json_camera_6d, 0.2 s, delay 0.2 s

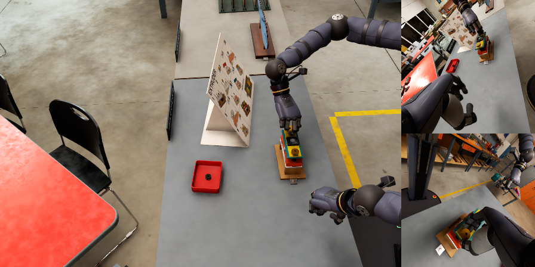R 325 -20 1361, 7 71 70, 36 64 -68, 21, tips 14 27 125, 24 63 126, 6 63 126, -10 40 66, -22 39 59. L 353 227 1055, 7 71 70, 57 55 -62, 13, tips 17 -27 106, 17 -68 108, 7 -43 74, -10 -40 66, -21 -39 59. Base. Camera 1923, -7 -71 -70
{"right": {"position": [0.325, -0.020, 1.361], "rotation": [0.931, -0.301, 0.208, 0.358, 0.637, -0.682], "gripper": 0.021, "thumb": [0.014, 0.027, 0.125], "index": [0.024, 0.063, 0.126], "middle": [0.006, 0.063, 0.126], "ring": [-0.010, 0.040, 0.066], "little": [-0.022, 0.039, 0.059]}, "left": {"position": [0.353, 0.227, 1.055], "rotation": [0.822, -0.438, 0.364, 0.565, 0.548, -0.617], "gripper": 0.013, "thumb": [0.017, -0.027, 0.106], "index": [0.017, -0.068, 0.108], "middle": [0.007, -0.043, 0.074], "ring": [-0.010, -0.040, 0.066], "little": [-0.021, -0.039, 0.059]}, "base": [0.000, 0.000, 0.000]}

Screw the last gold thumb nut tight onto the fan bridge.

{"right": {"position": [0.325, -0.021, 1.362], "rotation": [0.958, 0.148, -0.247, -0.279, 0.689, -0.668], "gripper": 0.003, "thumb": [0.017, 0.047, 0.119], "index": [0.022, 0.053, 0.123], "middle": [0.006, 0.057, 0.123], "ring": [-0.010, 0.040, 0.061], "little": [-0.021, 0.040, 0.056]}, "left": {"position": [0.353, 0.227, 1.055], "rotation": [0.822, -0.438, 0.364, 0.565, 0.547, -0.617], "gripper": 0.013, "thumb": [0.018, -0.027, 0.106], "index": [0.018, -0.068, 0.108], "middle": [0.007, -0.043, 0.075], "ring": [-0.010, -0.040, 0.066], "little": [-0.021, -0.039, 0.059]}, "base": [0.000, 0.000, 0.000]}
